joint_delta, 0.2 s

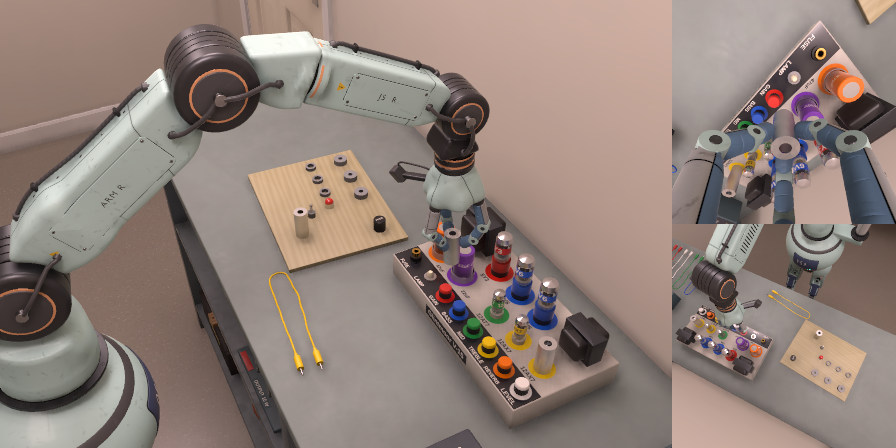R joints 9 40 70 0 61 -19, 613 -97 177, 5 -2 -100, 98 18 4, 22, tips 0 -19 146, 18 10 146, -16 9 145. Torso joints 308. Base. Camera 84 -777 951, 32 68 -66, 89 -46 -4

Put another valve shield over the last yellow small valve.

R542538429502533505485t500506497i491493495m505496498
